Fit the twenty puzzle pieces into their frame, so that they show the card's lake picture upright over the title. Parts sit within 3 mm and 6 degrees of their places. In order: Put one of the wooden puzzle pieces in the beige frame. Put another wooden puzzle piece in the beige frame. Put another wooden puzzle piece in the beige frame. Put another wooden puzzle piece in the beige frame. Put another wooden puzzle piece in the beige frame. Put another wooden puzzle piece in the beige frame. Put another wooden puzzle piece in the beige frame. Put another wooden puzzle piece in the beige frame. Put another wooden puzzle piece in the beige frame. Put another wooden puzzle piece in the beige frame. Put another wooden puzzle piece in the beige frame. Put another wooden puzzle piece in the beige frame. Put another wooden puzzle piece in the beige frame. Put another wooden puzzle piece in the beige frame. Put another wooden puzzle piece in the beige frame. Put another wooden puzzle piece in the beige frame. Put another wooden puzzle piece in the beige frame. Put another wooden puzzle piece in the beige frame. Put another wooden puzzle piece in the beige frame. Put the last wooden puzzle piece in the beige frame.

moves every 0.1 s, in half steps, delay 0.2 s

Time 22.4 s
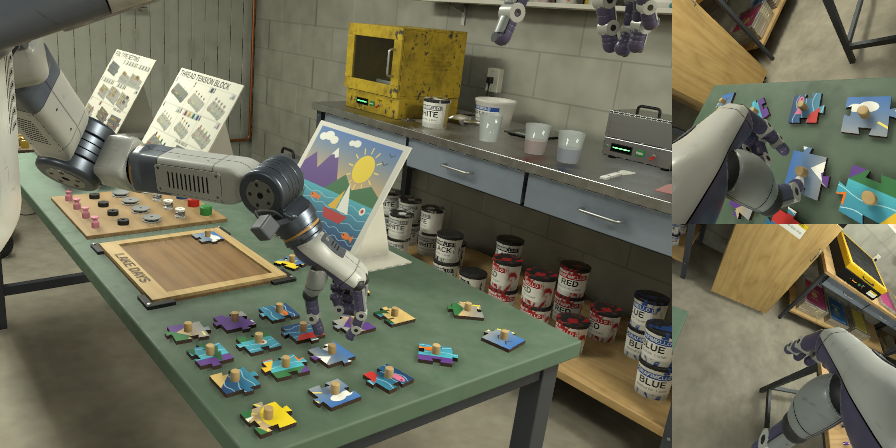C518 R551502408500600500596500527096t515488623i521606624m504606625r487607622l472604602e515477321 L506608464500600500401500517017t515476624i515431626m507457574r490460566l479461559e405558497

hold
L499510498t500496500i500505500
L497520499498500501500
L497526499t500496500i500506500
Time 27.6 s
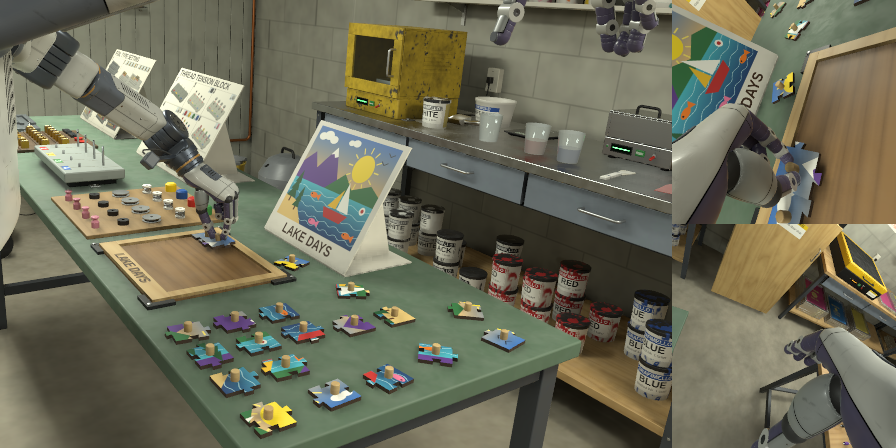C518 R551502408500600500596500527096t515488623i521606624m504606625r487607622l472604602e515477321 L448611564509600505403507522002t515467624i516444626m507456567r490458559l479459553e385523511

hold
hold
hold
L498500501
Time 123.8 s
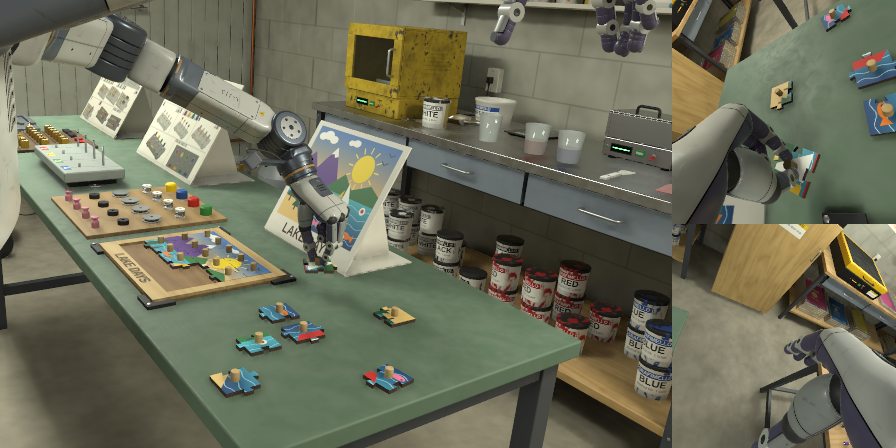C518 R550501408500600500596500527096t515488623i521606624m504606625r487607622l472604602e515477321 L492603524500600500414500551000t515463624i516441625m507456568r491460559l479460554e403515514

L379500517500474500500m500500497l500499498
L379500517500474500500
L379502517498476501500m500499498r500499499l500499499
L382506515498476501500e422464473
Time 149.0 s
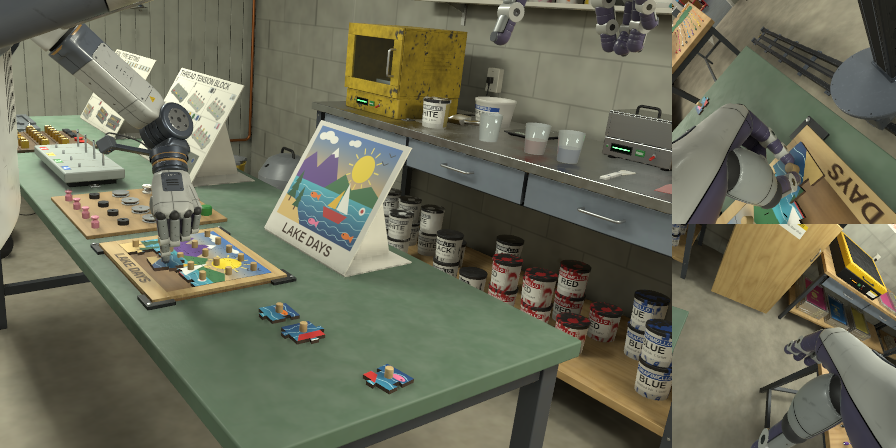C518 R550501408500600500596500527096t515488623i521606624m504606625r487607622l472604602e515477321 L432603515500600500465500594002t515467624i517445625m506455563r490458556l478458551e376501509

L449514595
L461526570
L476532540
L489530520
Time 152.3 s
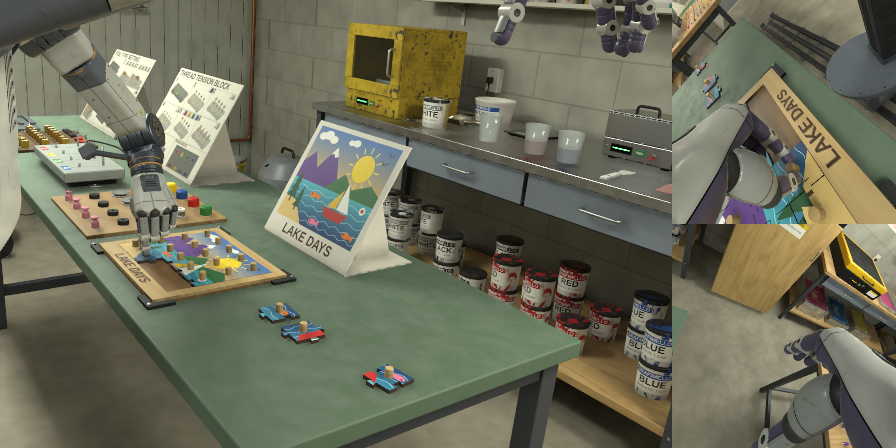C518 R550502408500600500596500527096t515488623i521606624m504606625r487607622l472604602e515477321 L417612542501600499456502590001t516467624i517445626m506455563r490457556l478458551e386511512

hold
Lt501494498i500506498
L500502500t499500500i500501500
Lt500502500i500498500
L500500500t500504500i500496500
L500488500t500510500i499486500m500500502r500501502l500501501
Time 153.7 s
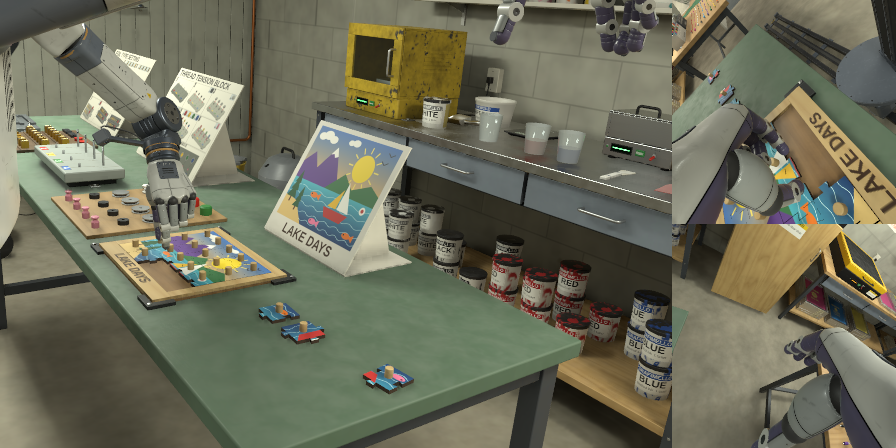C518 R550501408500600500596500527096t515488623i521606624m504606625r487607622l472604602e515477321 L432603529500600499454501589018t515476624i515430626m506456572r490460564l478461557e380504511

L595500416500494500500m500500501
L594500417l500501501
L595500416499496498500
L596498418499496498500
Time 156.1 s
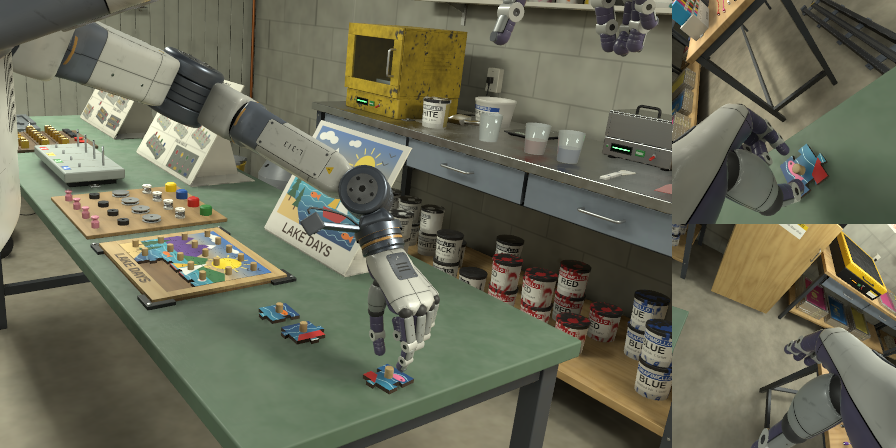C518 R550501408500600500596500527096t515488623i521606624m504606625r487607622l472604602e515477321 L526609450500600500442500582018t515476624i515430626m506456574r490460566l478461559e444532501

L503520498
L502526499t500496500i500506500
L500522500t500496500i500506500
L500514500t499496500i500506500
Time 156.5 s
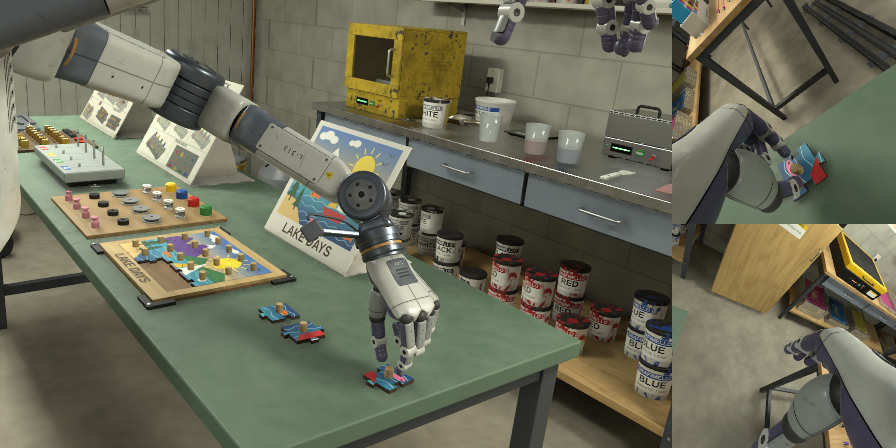C518 R550502408500600500596500527096t515488623i521606624m504606625r487607622l472604602e515477321 L526612450500600500442500581011t515471624i515435626m506456574r490460566l478461559e445533500

Li500506500
Lt500496500i501506500
Lt500495500i500501499
Lt500499500i500503499
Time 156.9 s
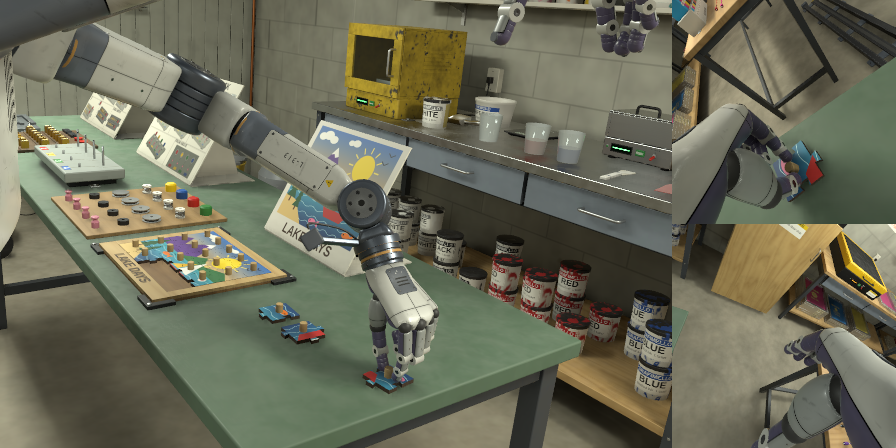C518 R550501408500600500596500527096t515488623i521606624m504606625r487607622l472604602e515477321 L526614450500600500442500581005t515468625i515440626m506456574r490460566l478461559e445534500

Lt500495498i501509497m500500499
Lt501492497i502513496m500500497r500500497l501500498
L500492500t501488496i502515495
L498476501500502500500m500500497r500500497l501500497
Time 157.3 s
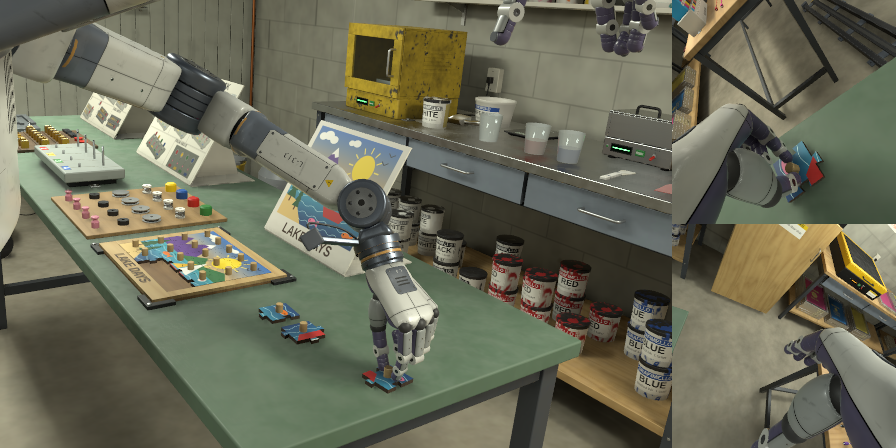C518 R550502408500600500596500527096t515488623i521606624m504606625r487607622l472604602e515477321 L526614450500600500442500581004t515468624i516441626m506456573r490460565l479461559e445534500

L490460510500510500500m500500497r500500497
L472448524500526500500t501491497i501509497m500500497r500500497l501500498
L452456540500544500500t501495499i501506499m500500497r500500497l500500498
L432472556500562500500i501505499m500500497l500500498
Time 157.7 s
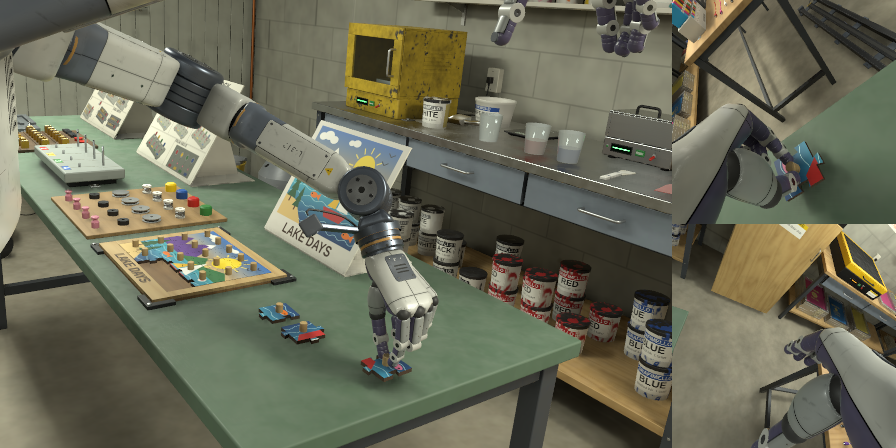C518 R551502408500600500596500527096t515488623i521606624m504606625r487607622l472604602e515477321 L525608451500600501446500584001t515466624i516445625m506456570r490460562l479461556e444532501

L420488567498574501500t501494499i501507498m500500497r500499498l500499498
L416496572498578501500t501492498i501508497
L416500569498578501500t501491497i501509496m500499498r500499498l500499498
L415502570499580503500t501490497i502510496m500499498e487484509
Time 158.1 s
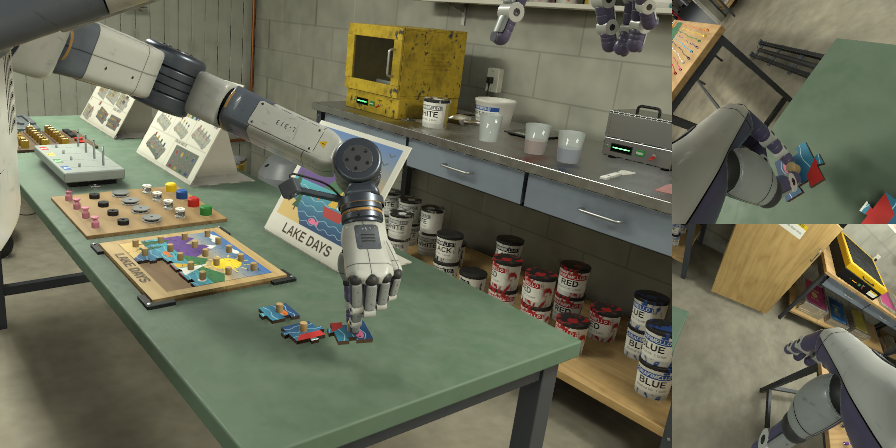C518 R550502408500600500596500527096t515488623i521606624m504606625r487607622l472604602e515477321 L509603464501600500493500600001t515467624i516445626m507456566r490460559l479460553e435529506

L415502570501580502500t501488496i502510496m500499498r500499498l500499499
L414500573501580502500l500499499
L415500570501580502500m500500499r499499499
L415500570501580502500t502489497r499499499
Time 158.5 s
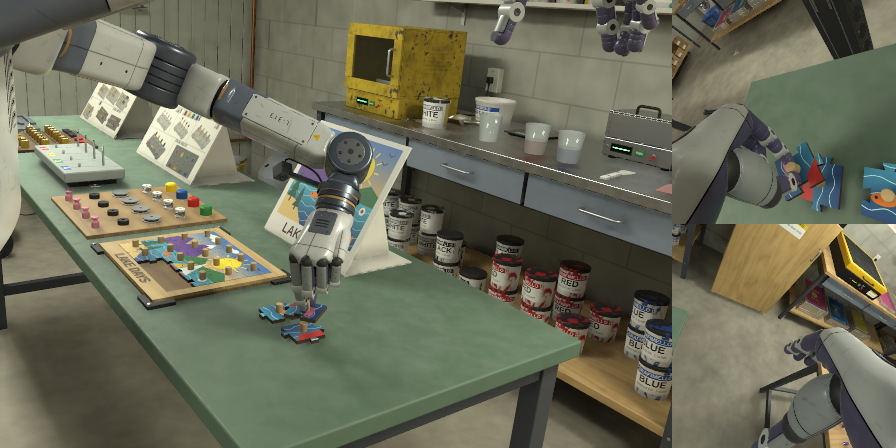C518 R551502408500600500596500527096t515488623i521606624m504606625r487607622l472604602e515477321 L491603478502600500546499589001t515466624i517445625m507455563r490459557l478459552e431526508

L413502571501580502500
L413502571501580502500
L415502570501580502500
L413500571501580502500
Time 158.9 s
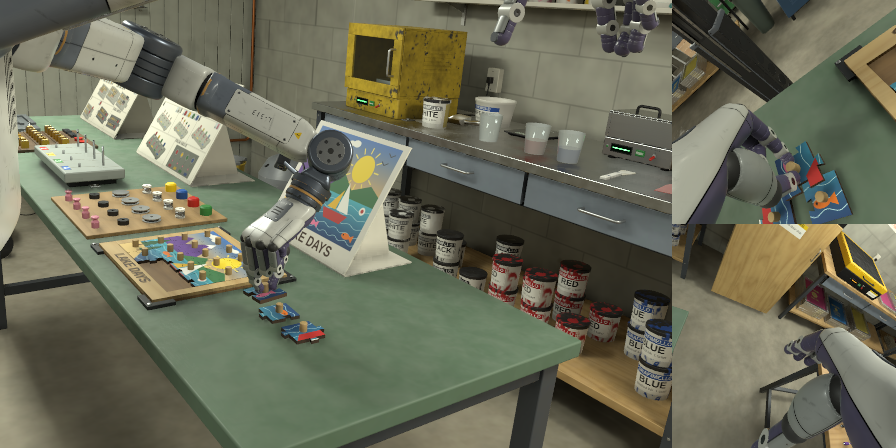C518 R551502408500600500596500527096t515488623i521606624m504606625r487607622l472604602e515477321 L474603492502600499585499552001t515466624i517445625m507455563r490458556l478458551e424523511

L415500570501578502500
L413500571501580502500
L415502570501580502500
L415502570501578502500
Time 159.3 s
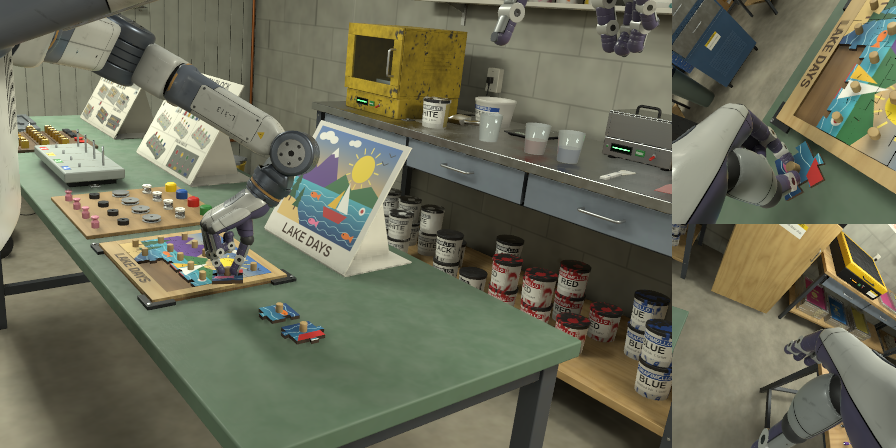C518 R551502408500600500596500527096t515488623i521606624m504606625r487607622l472604602e515477321 L457603506501600499600499499001t515466624i517445625m507455563r490458556l478458551e411518514

L415500570501578502500
L415500570503578501500
L416502569503578501500
L418504568500576500500
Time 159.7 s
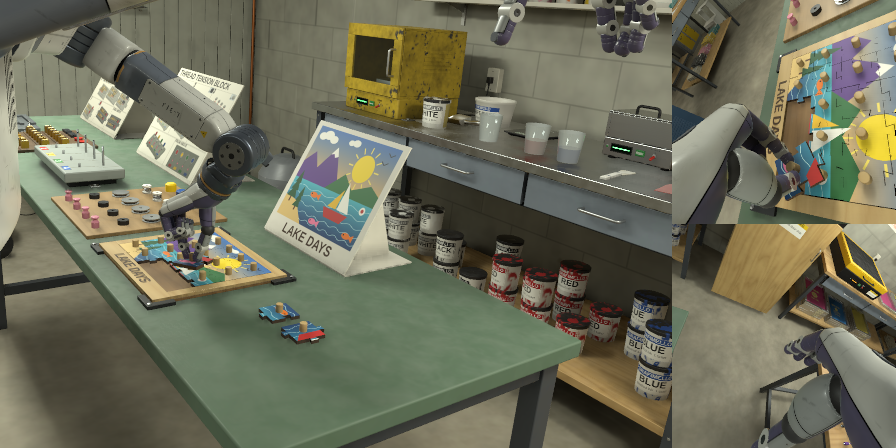C518 R551502408500600500596500527096t515488623i521606624m504606625r487607622l472604602e515477321 L439603520500600499585499447001t515466624i517445625m507455563r490458556l478458551e392511513

L430512557500566500500
L447524543502548499500
L467532527502530499500
L486530515
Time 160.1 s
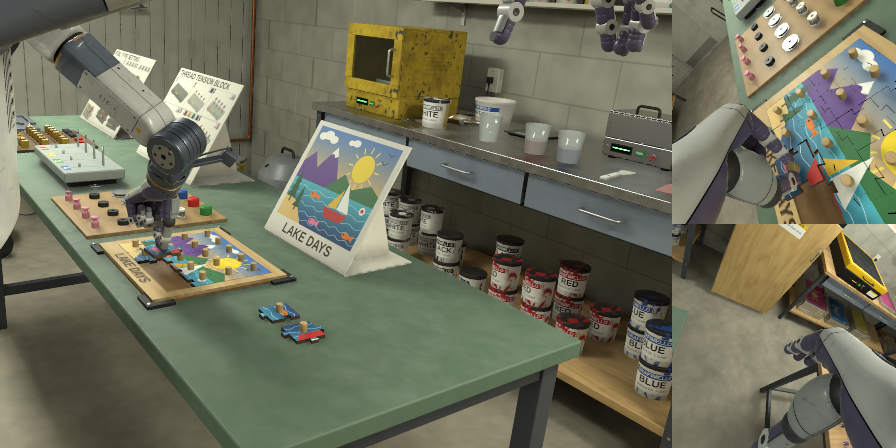C518 R550501408500600500596500527096t515488623i521606624m504606625r487607622l472604602e515477321 L426605530499600499556499417001t515466624i517445625m507455563r490458556l478458551e378504510

L498520504500504500500
L500510500t502493498i501507498r500499500
Lt502496499i500504499m500500501r500499501
Lm500501502r500500502l501501501
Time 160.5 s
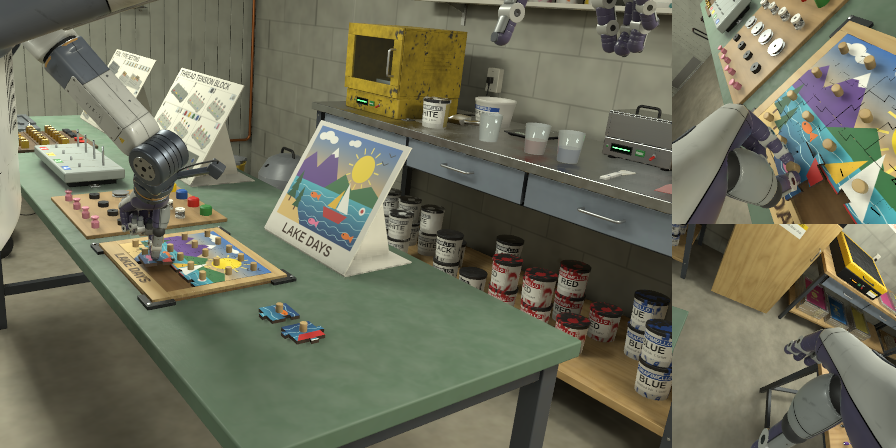C518 R551502408500600500596500527096t515488623i521606624m504606625r487607622l472604602e515477321 L423610533499600499547500412001t515466624i517445625m507455563r490458556l478458551e377503510

Lt501496499m500501503l501501502
L502500499502498499500t500496499i501506498r500501502
L502500496507492500500
L500500493513486501500
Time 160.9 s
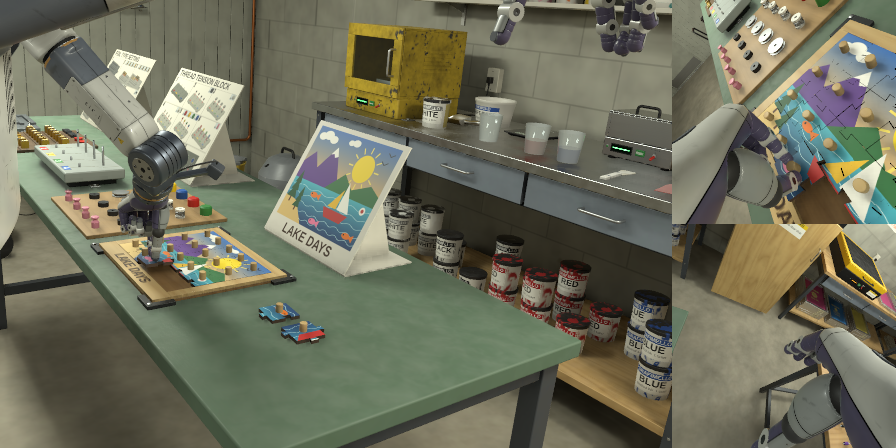C518 R550502408500600500596500527096t515488623i521606624m504606625r487607622l472604602e515477321 L423610533500600500548500412001t516467624i516444626m507456566r490458558l479459553e377503510

hold
L499502498504496502500
L499504498
L499508498
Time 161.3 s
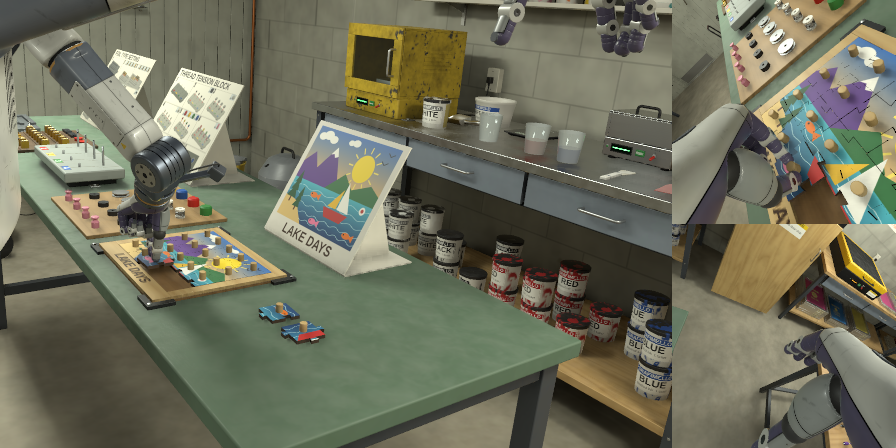C518 R551502408500600500596500527096t515488623i521606624m504606625r487607622l472604602e515477321 L423610532499600505553505415002t516467624i516444625m507456566r490458559l479459553e379505510

L500510500
L499510503
hold
hold
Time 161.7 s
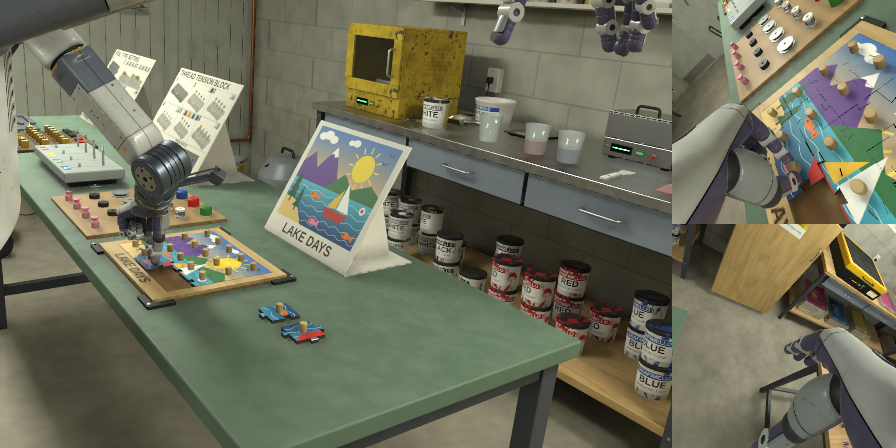C518 R550502408500600500596500527096t515488623i521606624m504606625r487607622l472604602e515477321 L423612532498600505553505415002t516467624i516444625m507456566r490458559l479459553e380506511

hold
L500500500t500496499i501504499m500500501l500500501
L500502500t500499500i500501500m500500501l500500501
Lt500501500i500499500m500500499l500500499
L502500499t500503500i499497500m500500499l500500499
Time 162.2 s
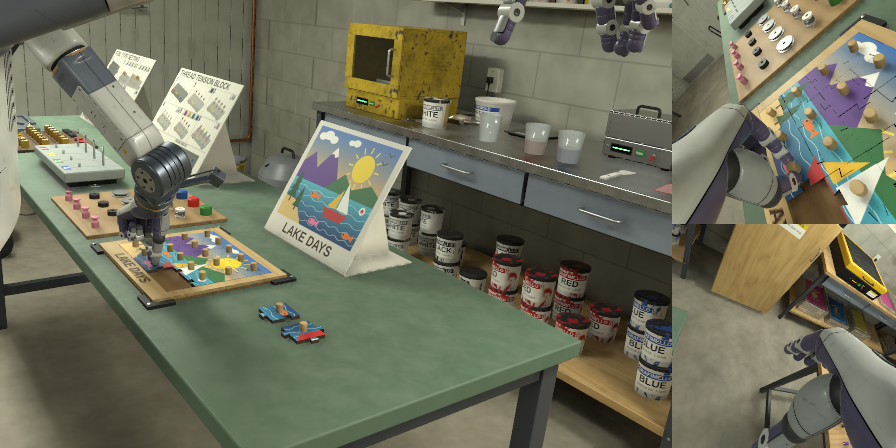C518 R550502408500600500596500527096t515488623i521606624m504606625r487607622l472604602e515477321 L423612532498600505553505415002t516467624i516444626m507456567r490458559l478459554e380506511

L502488499499498498500t500506500i499495500
L507472496499496498500t500512500i499487499m500500502r500500502l500500502
L522460483497482499500t500506500i500489500m500499504l500500503
L542458466498468501500i500493500l500500503
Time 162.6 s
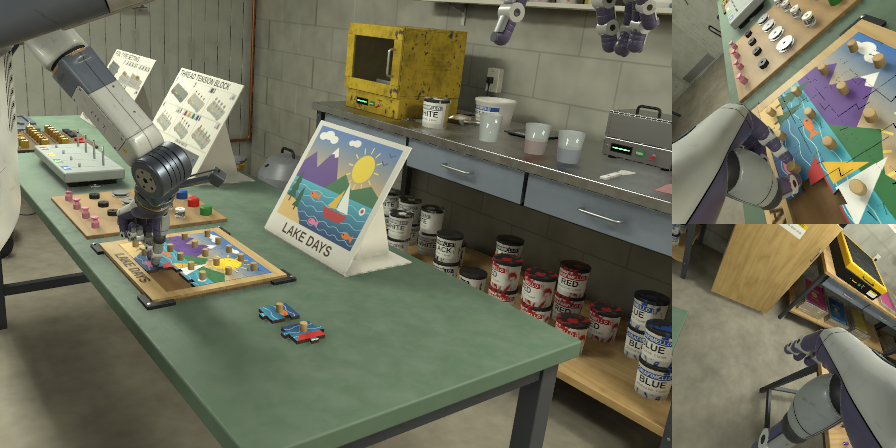C518 R551502408500600500596500527096t515488623i521606624m504606625r487607622l472604602e515477321 L423611532499600505554505416009t515472624i515440626m507456566r490459559l478460553e379505510

L569468448497448499500m500500502r500500502l500500503
L589484435497434499500m500500502
L602494426497426499500r500500502e618546517
L604500425498424501500m499500502r500500502l501500501
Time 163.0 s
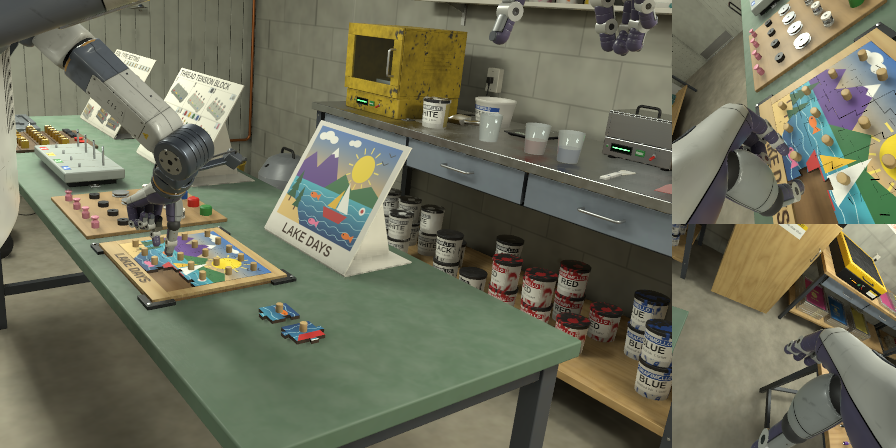C518 R550501408500600500596500527096t515488623i521606624m504606625r487607622l472604602e515477321 L433603524499600503574503433018t515476624i515430626m507455570r490459562l478460557e389510513

L602498426500424500500r500500502
L600502423499424498500m500500502
L600500423499424498500r500501501l500501501
L599500425499424498500m500501501r500501501
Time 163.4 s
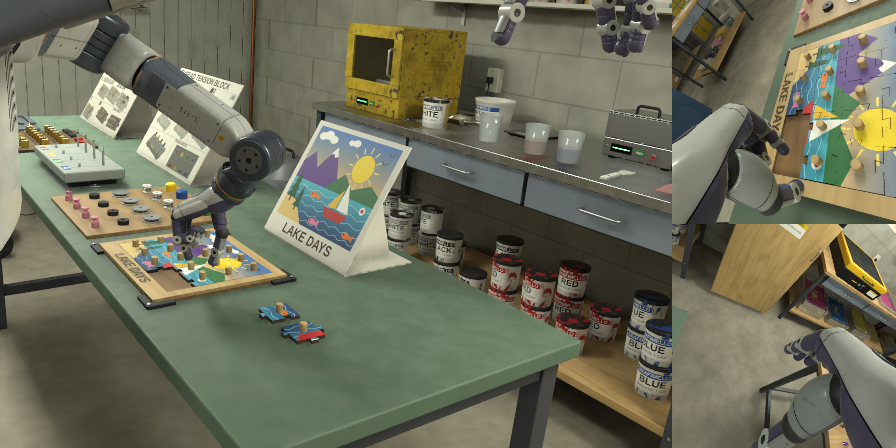C518 R551502408500600500596500527096t515488623i521606624m504606625r487607622l472604602e515477321 L451603511498600502596503473018t515476624i515430626m506455572r490459564l478460558e407516514

L599500425498424497500m500501501
L599502425498424497500r500500501
L599504425498424497500m500500501r500500501
L596508428501426497500e560520474
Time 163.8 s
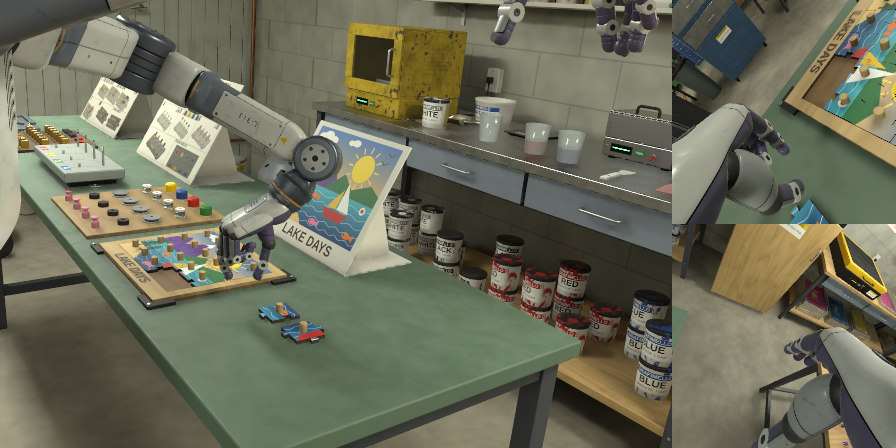C518 R551502408500600500596500527096t515488623i521606624m504606625r487607622l472604602e515477321 L474603494499600500595501532018t515476624i515430626m506456574r490460565l478461559e429524509

L579518439501438497500
L561526454501454497500
L534528475499472498500
L513522491
